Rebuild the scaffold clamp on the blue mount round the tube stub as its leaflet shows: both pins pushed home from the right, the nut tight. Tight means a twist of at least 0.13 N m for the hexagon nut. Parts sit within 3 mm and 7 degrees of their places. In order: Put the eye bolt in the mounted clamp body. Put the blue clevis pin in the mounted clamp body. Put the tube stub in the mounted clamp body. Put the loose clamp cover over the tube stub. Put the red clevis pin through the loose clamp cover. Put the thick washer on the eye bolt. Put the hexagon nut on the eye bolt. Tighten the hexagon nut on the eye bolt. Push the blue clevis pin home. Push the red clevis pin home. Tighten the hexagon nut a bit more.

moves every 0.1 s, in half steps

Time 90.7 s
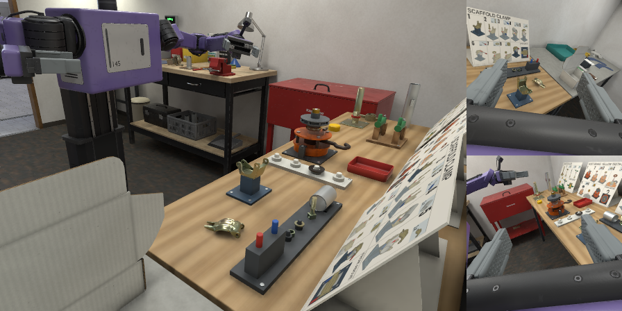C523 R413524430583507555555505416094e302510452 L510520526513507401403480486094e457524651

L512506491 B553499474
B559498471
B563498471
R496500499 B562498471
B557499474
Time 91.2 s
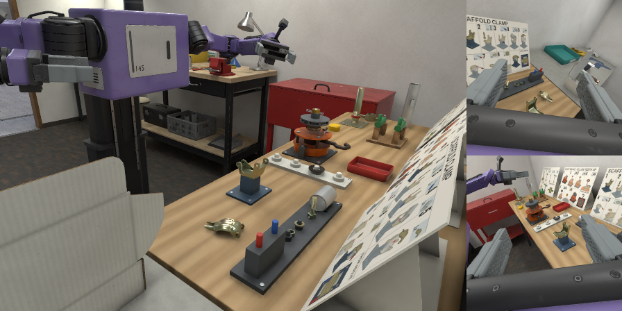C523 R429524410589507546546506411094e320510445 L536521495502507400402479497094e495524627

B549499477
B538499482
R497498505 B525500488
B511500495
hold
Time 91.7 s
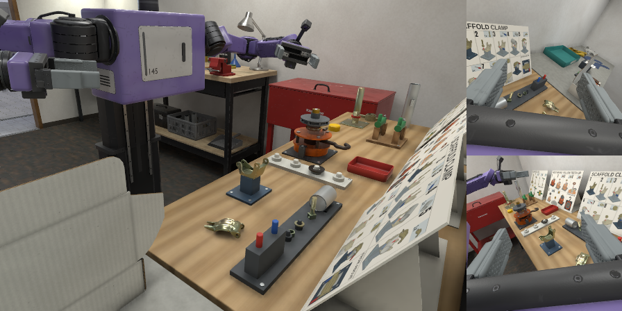C523 R436525401591507542541506409094e330510440 L547522480497507400402479501094e515524612

L493496508
R497498503
hold
hold
hold
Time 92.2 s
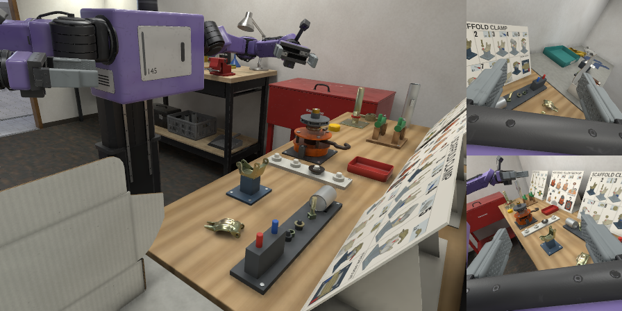C523 R435524401591507542541506409094e330510440 L546521480497507400402479501094e514524612

L504498499
L513498493500498498500
L530500485500496498500e524480487
L544504476500494498500e535466480
L556506467499490496500e544458474
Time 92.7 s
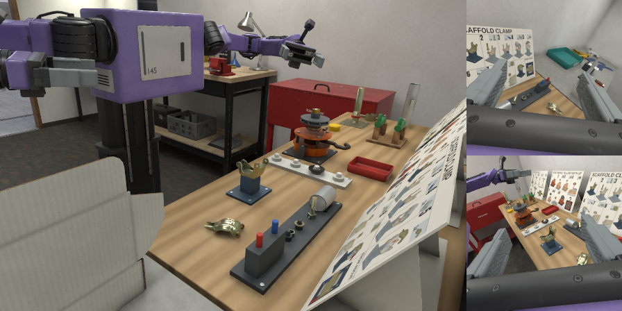C523 R435524402591507542541506409094e330510440 L552521478500507400402480499094e518521610

L566510457501488494500e553454462
L577516447503484493500e561454450
L584526435507482492500e569452438
L590540423511478494500
L587556412517478492500
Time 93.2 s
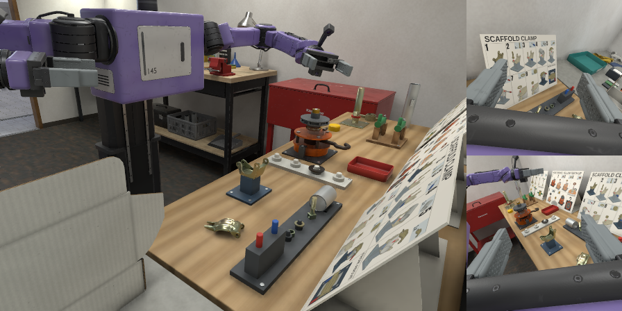C523 R435524402591507542541506409094e330510440 L570527464513511401402486486094e532511598

L579572401523478493500
L563590394530480496500e566484379
L542606389535484499500e558496371
L513626387542492503500e548508363
L482636387544500505500e537528365
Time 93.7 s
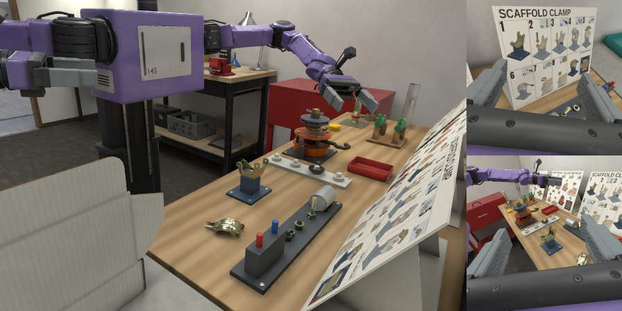C523 R435524402591507542541506409094e330510441 L580549439523534409404493473094e546508571

L459640404546508504500e523538378
L450634429547512500500e510544396
L445622454546518496500e503542418
L440608470542524495500e499540429
L434596477538526498500e495538438
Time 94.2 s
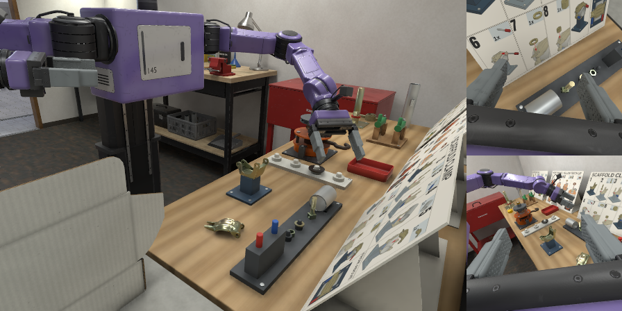C523 R435524402591507542541506409094e330509440 L569577426513563424401501484094e549517548

L433584482533528499500e493536448
L435566485525526503500e492532455
L443552490519522504500e492524465
L454536494513518503500e494518473
L471524496509512502500
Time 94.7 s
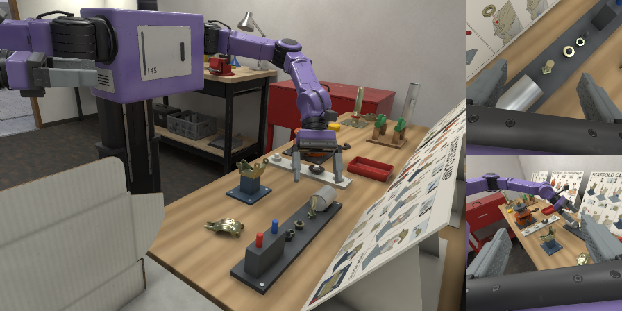C523 R435524401591507542541506409094e330510440 L555591423499576435400501502094e547523539

L485512499
hold
hold
hold
L500500500500500500460
L500500500500500500460
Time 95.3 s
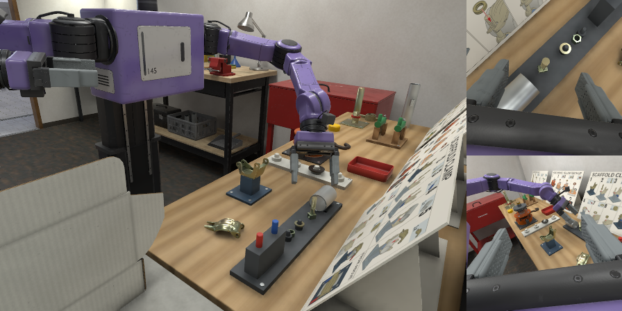C523 R435524402591507542541506409094e330510440 L554591423498577436400500504074e547524538

L500500500500500500460
L500500500500500500473
hold
hold
L500502498
L499510494500502500500
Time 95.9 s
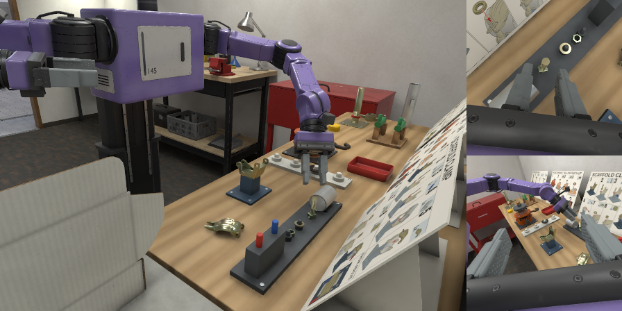C523 R435524402591507542541506409094e330510440 L554592423498577436400500504032e547524538

L499522486
L497536474500504500500
L497546466500504502500
L496548464500504500500
L498542470500504500500
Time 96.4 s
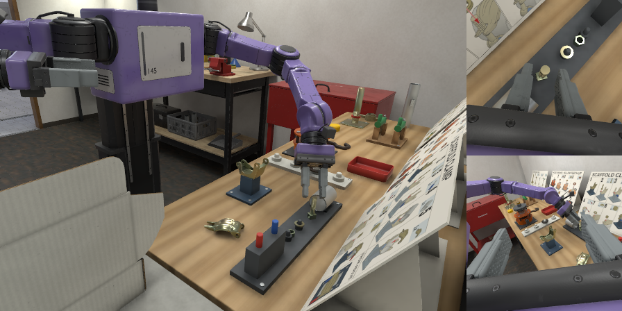C523 R435524401591507542541506409094e330510440 L554599417495577436400499507032e544529531

L497528478
L499514488
L499506494
hold
hold
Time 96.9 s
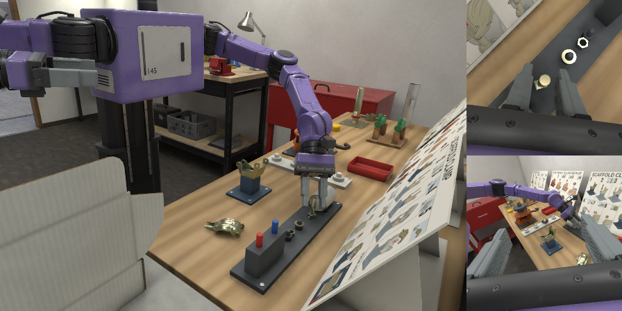C523 R435524402591507542541506409094e330510440 L553603414495577436400500508032e542532527

L502500502500500500468
hold
hold
hold
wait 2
L498492500
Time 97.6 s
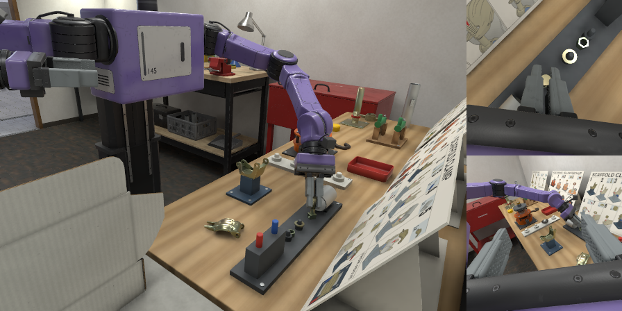C523 R435524401591507542541506409094e330510440 L554603414495577436400500508010e542532527

L498484502500498500500
L493464506500496500500
L486446513498492502500
L472428524498486502500
L461420537497480505500
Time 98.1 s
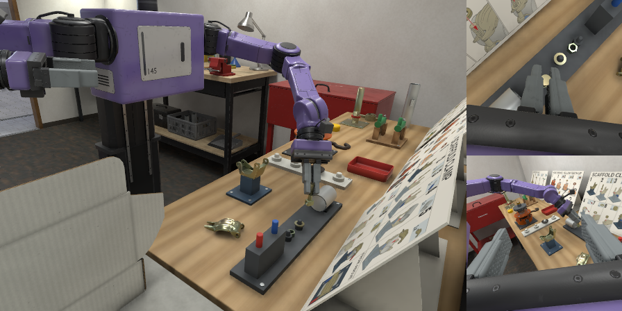C523 R435524401591507542541506409094e330510440 L551593417498576435400499501010e545526531

L445422551497478505500
L437428559497476505500e517460568
L428436566497476505500e512470567
L425440569497474505500e508480566
L422446574497474505500e506478556
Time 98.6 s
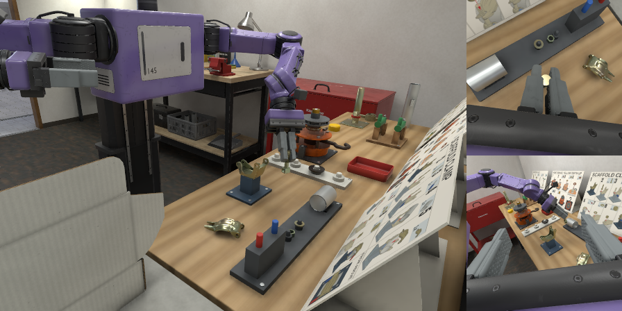C523 R435524401591507542541506409094e330510440 L536578431508574434402495482010e549517545

Re500500500 L418452575497474505500e504482548
L416466575497474507500e501490541
Re500496500 L414478574497474507500e500498529
L417504571497474505500e499512513
L424524565497476505500
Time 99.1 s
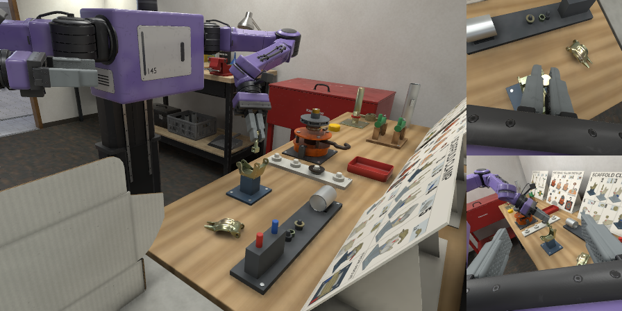C523 R435524402591507542541506409094e330510440 L517572447519573434407491463010e549515554

L440540552499480504500
L457546536499486504500
L476538520500490502500
L488528511
L497514505
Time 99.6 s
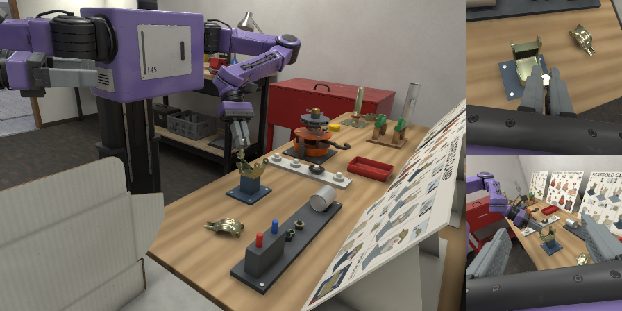C523 R435524401591507542541506409094e330509440 L510581454523573436411489455010e549520552

L498506502
hold
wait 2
L500502502
L501504504
L501508506498502500500
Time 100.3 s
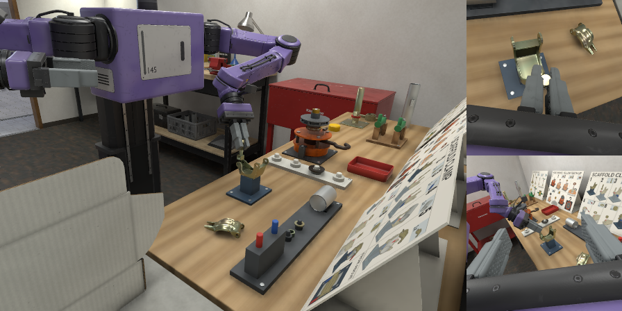C523 R435524401591507542541506409094e330509440 L510582454523573436411489455010e549521552

L501508506
L501508504
L501504504
L501504504502500498500
L500504502507500494500
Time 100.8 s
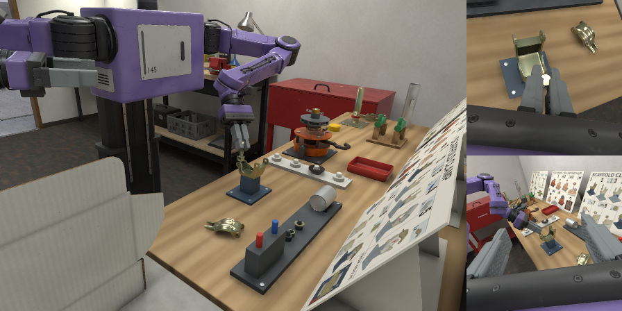C523 R435524401591507542541506409094e330509440 L510583455523573435411489456010e549522554

L497506497514500489500
L497508495516498488500
L497510497512500491500
L499508496507500494500
L503506497
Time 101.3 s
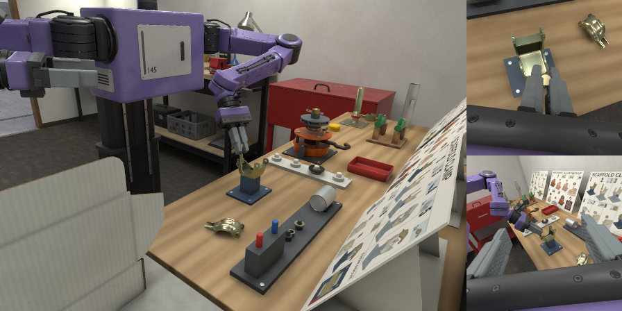C523 R435524401591507542541506409094e330509440 L509585454528576442411499455010e549520545

L503504497
L502506498
L500508500
L498510500
L498508500
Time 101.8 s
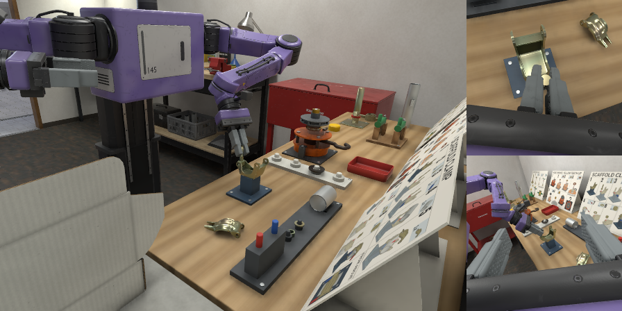C523 R435524401591507542541506409094e330509440 L510587454529577442411500455010e549520545

hold
hold
L500502500500500500520
hold
hold
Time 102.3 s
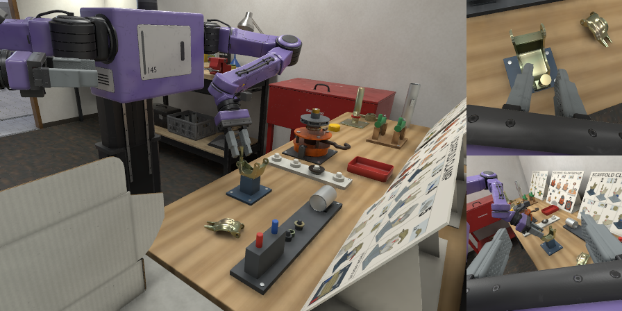C523 R435524401591507542541506409094e330509440 L510587454529576442411500455030e548521544

hold
L500498502
L499492504
L497484507
L496470511
L497460515500498500540
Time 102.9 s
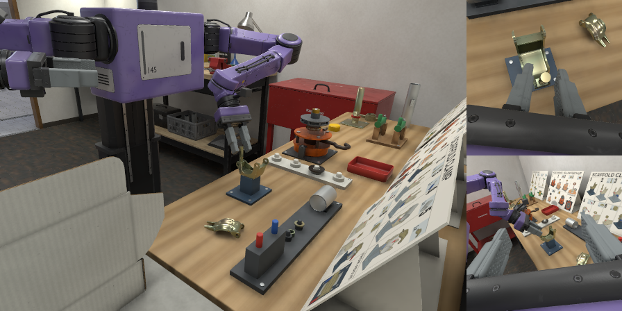C523 R435524401591507542541506409094e330509440 L509583455529576442411500455030e549519545

L512458510502494502540
L533466499503490503540
L561480481505486505528
L587496465507482505500
L603510453508478507500
